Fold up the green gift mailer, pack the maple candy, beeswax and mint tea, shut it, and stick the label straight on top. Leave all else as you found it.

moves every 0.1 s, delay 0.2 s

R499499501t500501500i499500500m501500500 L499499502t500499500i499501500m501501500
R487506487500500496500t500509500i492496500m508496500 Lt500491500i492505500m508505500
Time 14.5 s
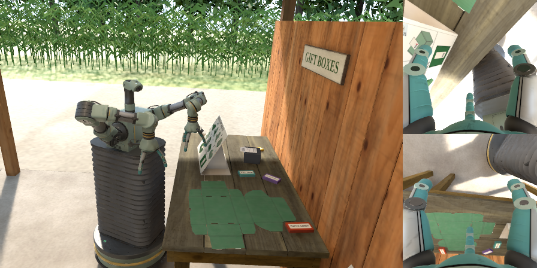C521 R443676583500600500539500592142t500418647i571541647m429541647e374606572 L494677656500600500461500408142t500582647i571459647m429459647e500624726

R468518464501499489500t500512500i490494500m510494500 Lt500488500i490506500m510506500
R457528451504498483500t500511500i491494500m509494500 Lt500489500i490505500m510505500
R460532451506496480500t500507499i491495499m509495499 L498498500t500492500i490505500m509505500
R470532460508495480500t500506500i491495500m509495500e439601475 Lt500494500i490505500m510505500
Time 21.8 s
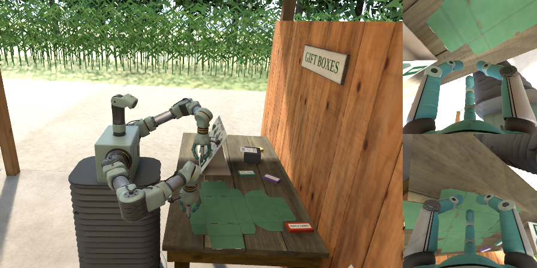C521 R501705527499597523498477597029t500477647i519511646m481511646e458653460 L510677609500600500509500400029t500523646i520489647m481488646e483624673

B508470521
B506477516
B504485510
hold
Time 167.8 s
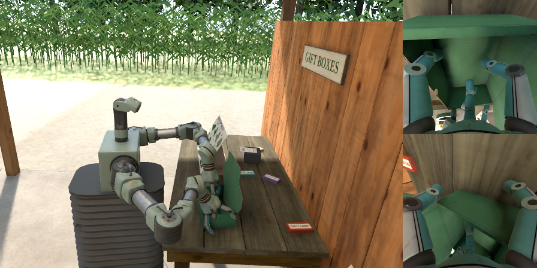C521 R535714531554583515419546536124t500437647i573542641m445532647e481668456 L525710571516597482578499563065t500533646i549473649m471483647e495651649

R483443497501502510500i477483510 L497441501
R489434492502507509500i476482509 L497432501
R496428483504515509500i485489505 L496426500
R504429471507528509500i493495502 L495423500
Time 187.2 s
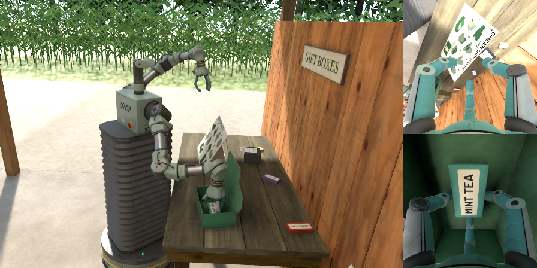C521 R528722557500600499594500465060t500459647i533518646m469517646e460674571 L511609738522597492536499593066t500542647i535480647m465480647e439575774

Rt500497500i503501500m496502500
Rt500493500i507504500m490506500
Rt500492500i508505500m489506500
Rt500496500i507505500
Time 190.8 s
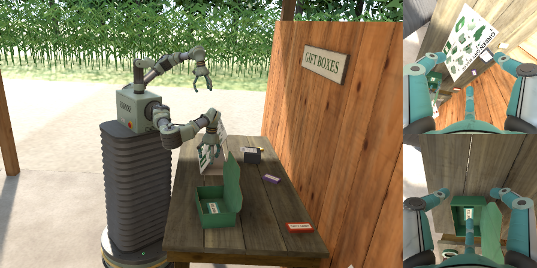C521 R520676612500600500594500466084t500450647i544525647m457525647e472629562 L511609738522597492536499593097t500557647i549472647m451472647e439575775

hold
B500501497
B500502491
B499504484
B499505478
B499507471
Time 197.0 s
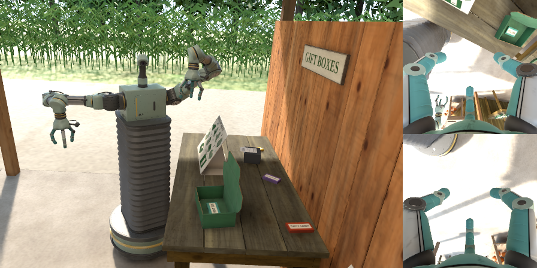C521 R311676640500600500448500414084t500450647i544525647m457525647e271629696 L495603660494599485585497447097t500557647i549472647m451472647e525574730

L571511550502500497500
L570513551503500497500
L570515551503499497500
L569516551503499497500
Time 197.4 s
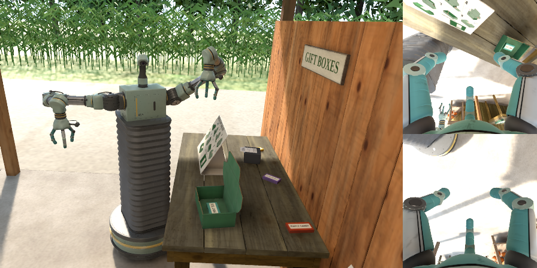C521 R311676639500600500448500414084t500450647i544525647m457525647e271629696 L515606674497599487585496447097t500557647i549472647m451472647e531577744

L569518551502499497500
L568520550502500496500
L567523550502500496500
L566525550503500496500
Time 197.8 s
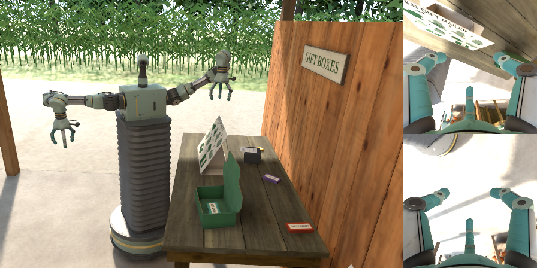C521 R311676640500600500448500414084t500450647i544525647m457525647e271629696 L539612692500599490585495448097t500557647i549472647m451472647e536585763

L565527550e509528532
L564530550503500497500e510533527
L563533550503500497500e510535525
L562535550503499497500e509536522
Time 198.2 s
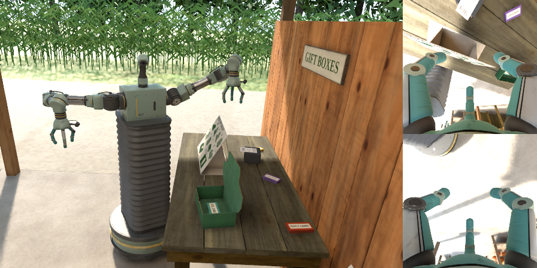C521 R311676640500600500448500414084t500450647i544525647m457525647e271629696 L560620708503600492585493448097t500557647i549472647m451472647e539593775

L560538549502499497500
L558542548502499497500
L555546547502500497500e505537517
L553550546503500497500
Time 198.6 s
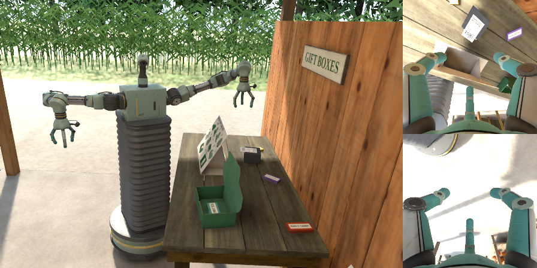C521 R311676640500600500448500414084t500450647i544525647m457525647e271629696 L579632724506600495585492448097t500557647i549472647m451472647e541604782

L550554544502500497500
L547558542502500497500
L541562539502500497500
L536566537
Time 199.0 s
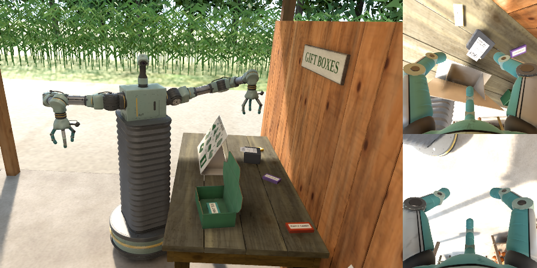C521 R311676640500600500448500414084t500450647i544525647m457525647e271629696 L596648739508600497585492448097t500557647i549472647m451472647e542615786

L531571534501499497500
L527574531501499497500
L519578526
L511580521
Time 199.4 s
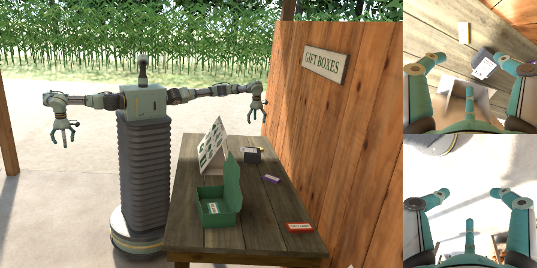C521 R311676640500600500448500414084t500450647i544525647m457525647e271629696 L607670751510599499585491448097t500557647i549472647m451472647e542624789

L505582517
L502579514500500499500
L500557511
L500531506
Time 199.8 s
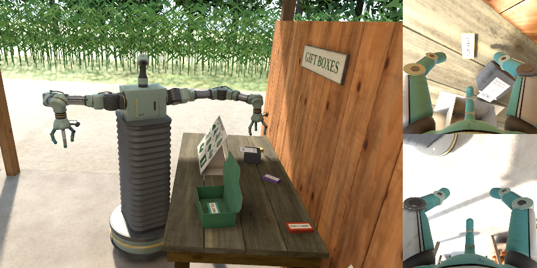C521 R311676640500600500448500414084t500450647i544525647m457525647e271629696 L611695758511599500585491448097t500557647i549472647m451472647e542629789

hold
L499501501
hold
hold
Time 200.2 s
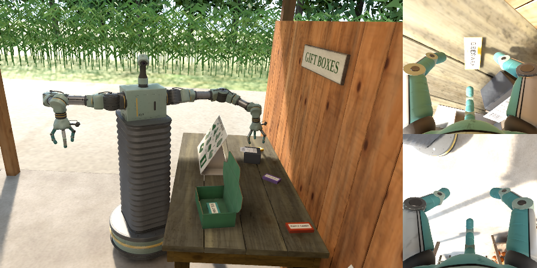C521 R311676640500600500448500414084t500450647i544525647m457525647e271629696 L611707760512599500585490448097t500557647i549472647m451472647e543630788

L500511496t500494500i496503500m504502500
L501523492
L501532491i496502500m504502500
L500533493t500497500i496502500m504502500
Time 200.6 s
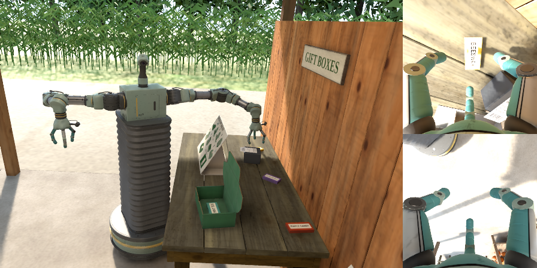C521 R311676640500600500448500414084t500450647i544525647m457525647e271629696 L611708759512599500585490448093t500554647i547473647m453473647e543630787

Re499500499 L500531497t500496500i496502500m504502500e503514486
L499527499t500496500i496502500m504503500
L499519501t500495500i496502500m504503500
Lt500495500i496502500m504503500
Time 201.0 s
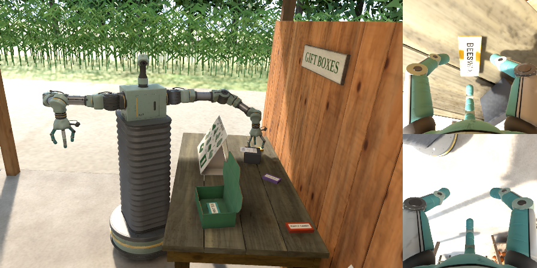C521 R311676639500600500448500414084t500450647i544525647m457525647e271629696 L612719757512599500585490448082t500549647i543475647m457475647e545633781

Lt500495500i496503500m504502500
Lt500495500i496503500m504503500
Lt500495500i496503500m504502500
Lt500495500i495502500m504503500
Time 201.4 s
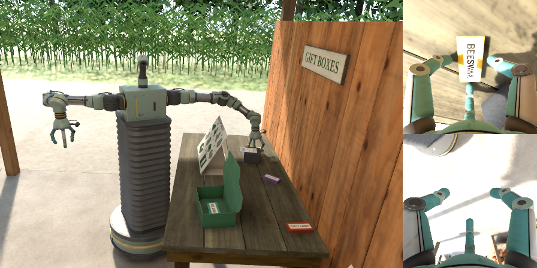C521 R311676640500600500448500414084t500450647i544525647m457525647e271629696 L611722757511599500585490448072t500543647i538478647m460477647e545635780

Lt500495500i495502500m504502500
Lt500495500i495502500m504503500
Lt500495500i496503500m500500501
Lt500495500i496503500
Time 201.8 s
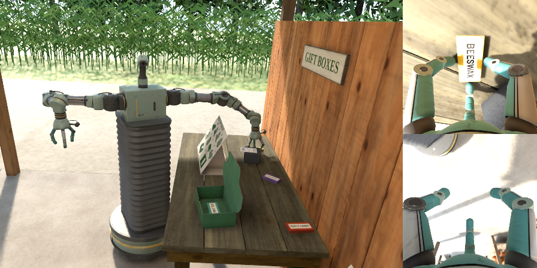C521 R311676640500600500448500414084t500450647i544525647m457525647e271629696 L611723757511599500585490448062t500537647i533481647m463478646e545635780

Lt500495500i495503500
Lt500499499i498501499m502501500
Lt500496499i494504498m507504499
Lt500493498i491507497m511506498
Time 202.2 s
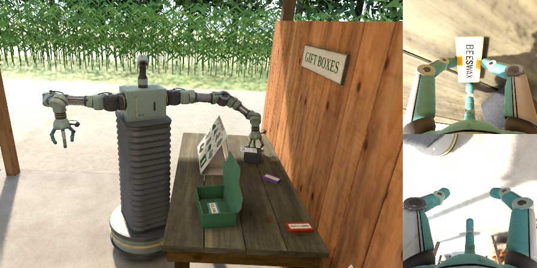C521 R311676640500600500448500414084t500450647i544525647m457525647e271629696 L611723757511599500585490448057t500532647i530482647m463479646e545635780

Lt500491497i490508496m511506498
Lt500490497i489509496m508505498
hold
hold
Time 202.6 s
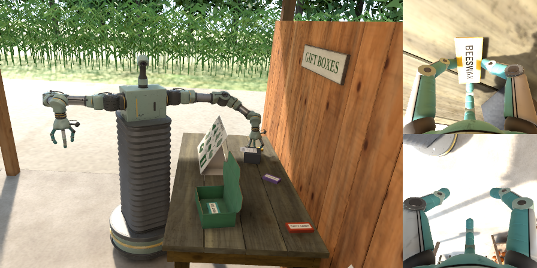C521 R311676640500600500448500414084t500450647i544525647m457525647e271629696 L612723757512599500585490448050t500531646i527482646m469482645e545635780

L500494501i490510496
L500488501
L499477500
L499468500
L499462500
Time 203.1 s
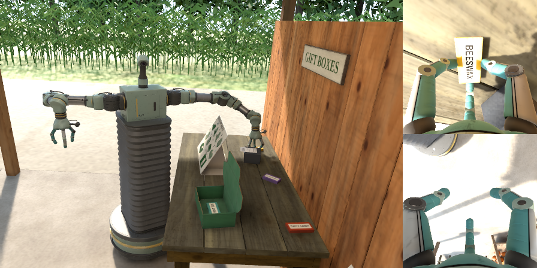C521 R311676640500600500448500414084t500450647i544525647m457525647e271629696 L612721757512599500585490448050t500531646i528483646m469483645e545634781

L499462501
L499471501i491511496
hold
hold
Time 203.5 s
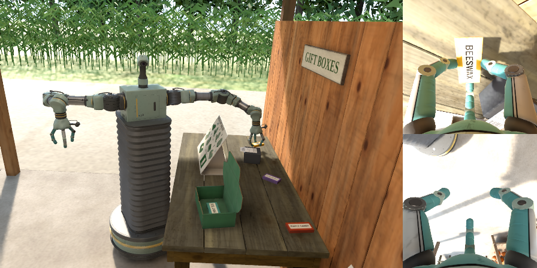C521 R311676640500600500448500414084t500450647i544525647m457525647e271629696 L612710757512599500585490448050t500531646i528483646m470483645e544631786

hold
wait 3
L498498500
L497497499
hold
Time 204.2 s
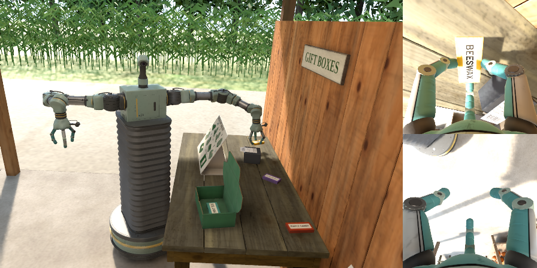C521 R311676640500600500448500414084t500450647i544525647m457525647e271629696 L612708757512599500585490448050t500532646i528483646m470483645e543631786

hold
Li491511496
hold
hold
R496499503t500495500i504502500m496503500 L492474500500501500500m505503499
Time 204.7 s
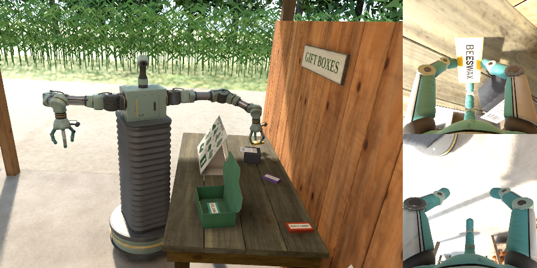C521 R311676640500600500448500414084t500450647i544525647m457525647e271629696 L611708757512599500585490448050t500532646i528484646m470483645e543631787

R492499506t500487500i511507500m488507500 L485450498500503500500
R489499508t500486500i512507500m488507500 L478429493
R487500510 L472422490500504499500
R488500509 L468423483500503500500
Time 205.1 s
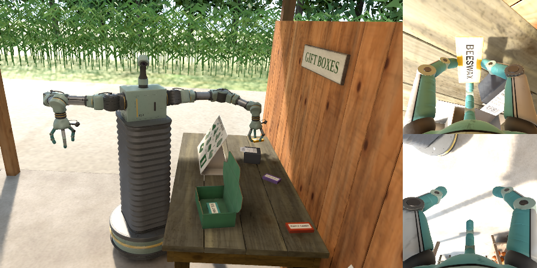C521 R310676641500600500448500414106t500438647i552530647m447530647e271629698 L608697756512599500584490446050t500532646i528484646m470482645e541631792

R488500509 L464426478500504500500
R489499508 L460432471
R489499508e499504513 L456436467500504500500
R488499509e500506513 L452441462
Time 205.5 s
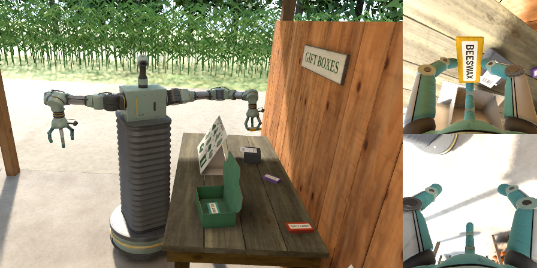C521 R306676643500600500448500414113t500435647i556532647m444532647e271629703 L598674749512599499582489443050t500532646i528484646m470482645e540630795

R488499510 L449445459500504500500
R488500510 L447451456501503501500
R488500509 L445456454501503501500
R488499509 L443462452500503501500
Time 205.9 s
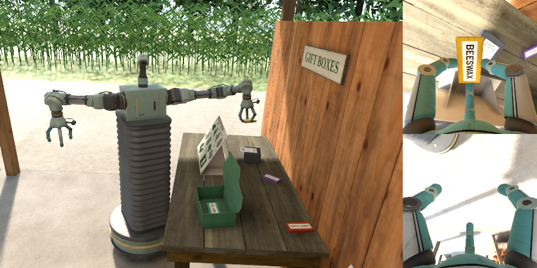C521 R303676646500600500448500414113t500435647i556532647m444532647e271630706 L586658738513599498580489441050t500532646i528484646m470482645e541627793

R489499509 L441467450500503501500e506472470
R489499510 L440472450500503500500i491511497m504504499e504467468
R489499510 L438476450e504468462
R488499509 L437480451500502500500e503471459
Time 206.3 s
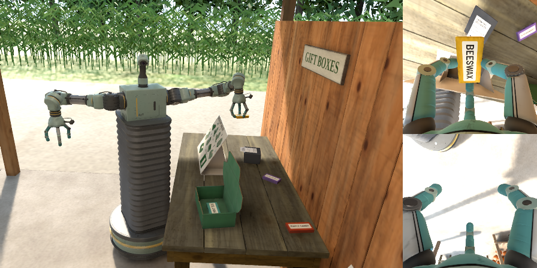C521 R299676648500600500448500414113t500435647i556532647m444532647e271631711 L566646720512599498578490438050t500532646i529484646m470482645e544617782

R488499509 L435484450
R488499509 L434489451500502501500
R489499510 L433494452
R489499510 L432498454500502501500
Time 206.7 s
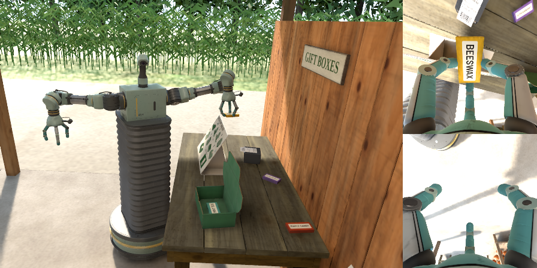C521 R295676651500600500448500414113t500435647i556532647m444532647e272632715 L547640703513599499576489436050t500532646i529484647m470483646e545608768

R489499509 L431503456
R489498509e502505510 L429508460
R489498509 L427513464499501501500
R489498510 L426519470
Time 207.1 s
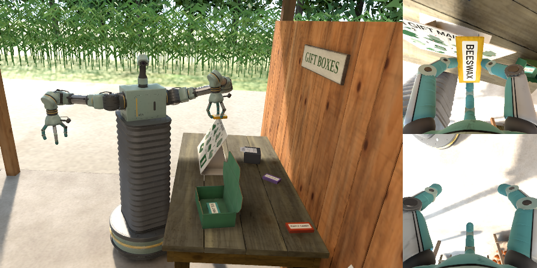C521 R292676653500600500448500414113t500435647i556532647m444532647e272632719 L526641687512599499575490435050t500532646i529484647m470483646e545605749

R490499510 L430522477
R493499508 L449518486
L471511494
hold
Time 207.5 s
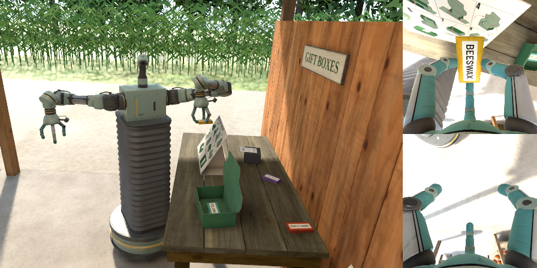C521 R288676656500600500448500414113t500435647i556532647m444532647e273633722 L504647678512599498575490434050t500532646i529484647m470483646e542608729

R500498502 Lm503504499
hold
hold
hold
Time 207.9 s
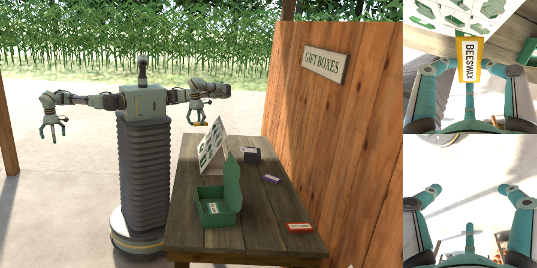C521 R288676656500600500448500414113t500435647i556532647m444532647e273633723 L501649677512599498575490435050t500532646i529484647m470483646e541609727

hold
R500499500 L501499502
hold
R500499501 L502499503
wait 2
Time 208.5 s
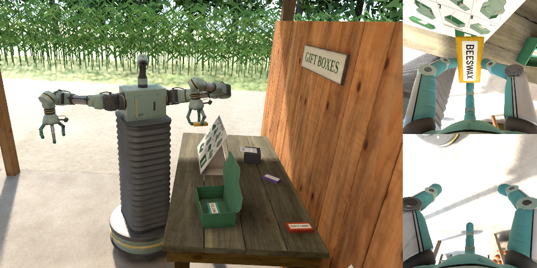C521 R288676656500600500448500414113t500435647i556532647m444532647e273633722 L501649677512599498575490435050t500532646i529484647m470483646e542609727

hold
hold
B500498502
B500495506
B499491511
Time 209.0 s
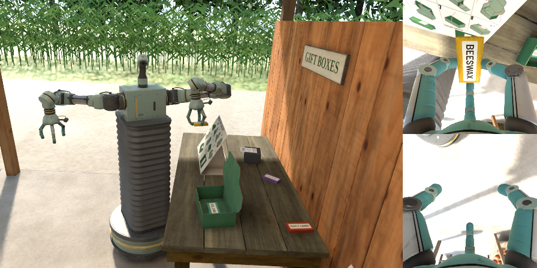C521 R288676656500600500448500414113t500435647i556532647m444532647e273634722 L502649677512599498575490435050t500532646i529484647m470483646e541609727

B499487516
B499482521
B499478526
B499474531
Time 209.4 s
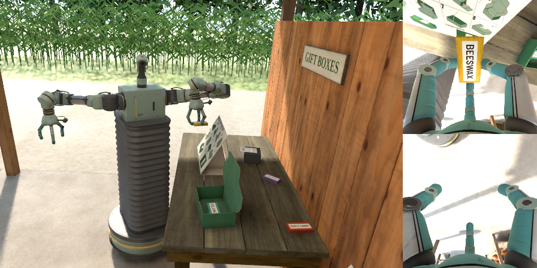C521 R288676651500600500451500413113t500435647i556532647m444532647e269634715 L501649679512599498577490437050t500532646i529484647m470483646e538609731

B499471535
B499467539
B498464543
B498460548
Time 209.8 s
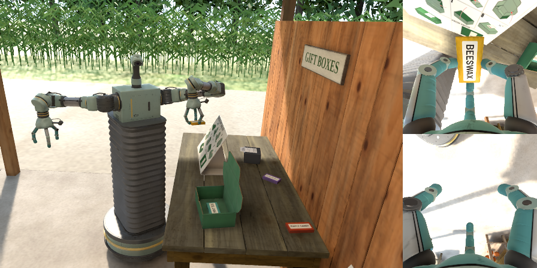C521 R286676635500600500459500409113t500435647i556532647m444532647e262634697 L496649683512599499582490444050t500532646i529484647m470483646e528609738

B499457552
B499453556
B499450560
B499447563
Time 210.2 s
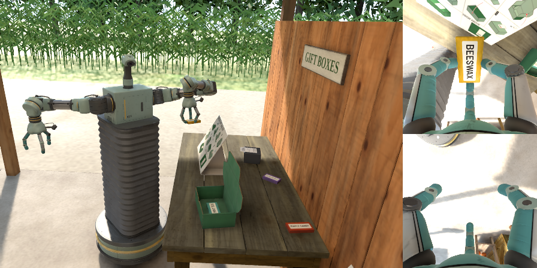C521 R287676613500600500472500404113t500435647i556532647m444532647e254633669 L488649688512599501589490456050t500532646i529484647m470483646e511609747

B499444567
B499441570
B500439573
B500437575
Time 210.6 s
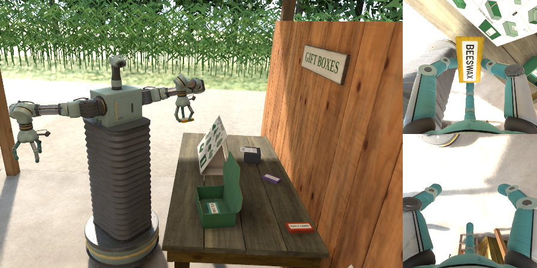C521 R292676583500600500490500401113t500435647i556532647m444532647e250633631 L477649693511599503596490473050t500532646i529484647m470483646e488609756

B500435578
B500433581
B500431583
B500429584
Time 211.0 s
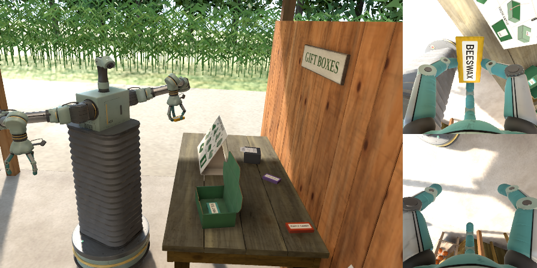C521 R306676549500600500511500401113t500435647i556532647m444532647e255633587 L463649696510599505599490494050t500532646i529484647m470483646e461609760

Li490510496m502504499 B500428586
B500427587
B500427588
B500426589
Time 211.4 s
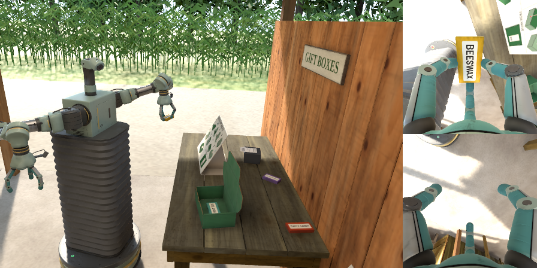C521 R329676516500600500534500406113t500435647i556532647m444532647e271633540 L447648696509599508598490517050t500532646i528484647m469483646e429609758

B501425590
B501424590
B501424590
B500425590
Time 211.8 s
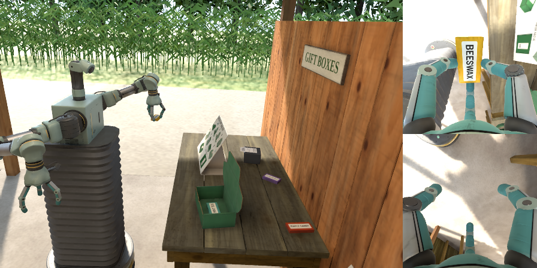C521 R356676492500600500554500416113t500435647i556532647m444532647e291633508 L432648693507599509592490538050t500532646i528483647m469483646e406609751

B500426589
B500427588
B501427587
B501428586
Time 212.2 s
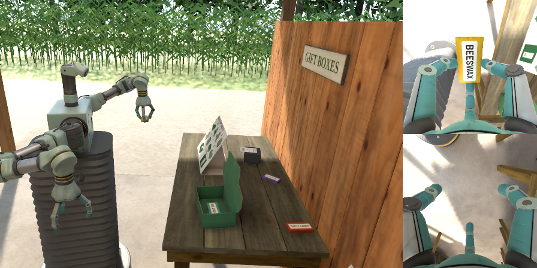C521 R399676469500600500575501434113t500435647i556532647m444532647e336633463 L416648684504599511578490562050t500532646i528483647m469483646e371609730

B500429585
B500431583
L499499501 B500432581
B500434578
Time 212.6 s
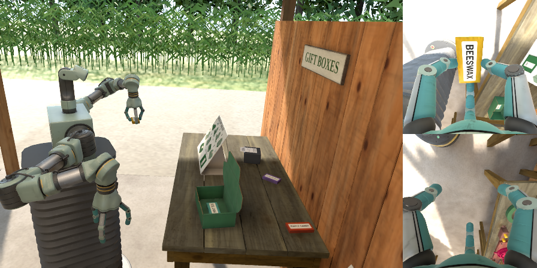C521 R439676461499600500589501454113t500435647i556532647m444532647e379633440 L404649673501599512561490579050t500532646i528483647m469483646e349609707

B499437576
B500439573
B500442570
B499444567
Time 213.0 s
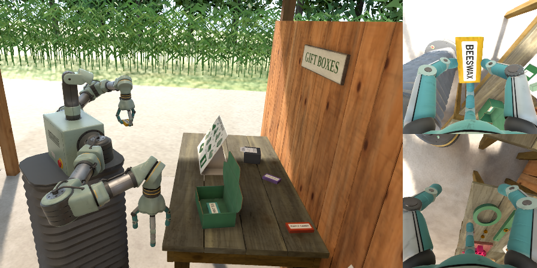C521 R476676461499600500597501474113t500435647i556532647m444532647e421633428 L396648661499599512542490590050t500532646i528483647m469483646e335609682

B499447564
B499450560
Li490512495m504503499 B499453556
B498456552
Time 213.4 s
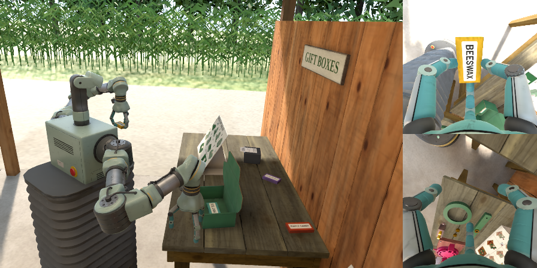C521 R503676467499600500600501490113t500435647i556532647m444532647e450633425 L392649651497599511527490596050t500532646i528483647m469483646e329609665

Li491511496 B499459548
B499463544
B499467540
B499471536
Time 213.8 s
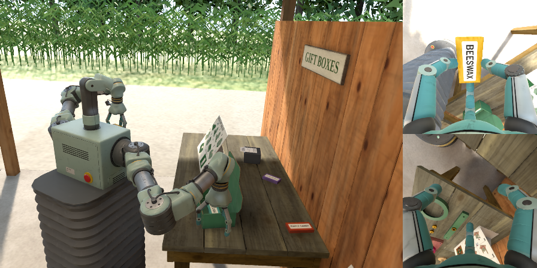C521 R529676477500600500600500507113t500435647i556532647m444532647e487633427 L389648640495599511511490599050t500532646i528484647m469483646e325609642

B499475531
B499478526
B499482521
B499486516
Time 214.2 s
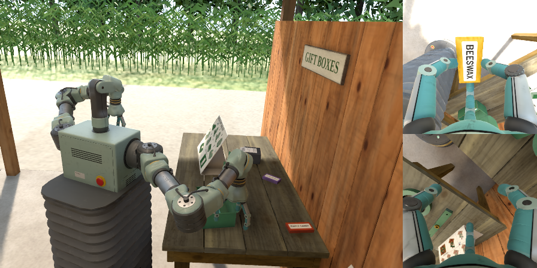C521 R544676485500600500599501517113t500435647i556532647m444532647e504633431 L388649634494599510501490599050t500532646i528484647m469483646e324609630

B499491512
B499494507
hold
hold
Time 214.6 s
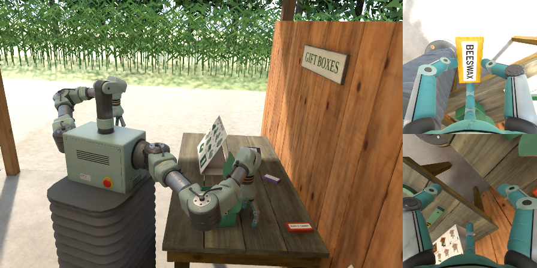C521 R550676489499600500598501521113t500435647i556532647m444532647e512633433 L388648631493599510497490599050t500532646i528484647m469483646e324609625

hold
hold
hold
R523498494
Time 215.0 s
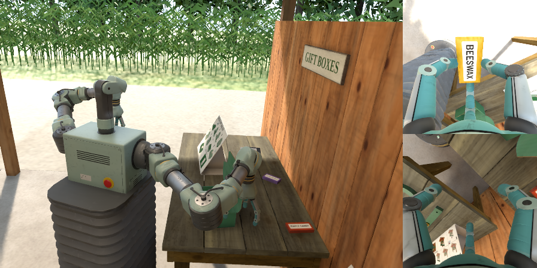C521 R550676489500600500598500521113t500435647i556532647m444532647e512633433 L388649631493599510496490599050t500532646i528484647m469483646e324609625

R547497489e523504514
R568499489e536509524
R576502493e542512530
R577507503e549513539
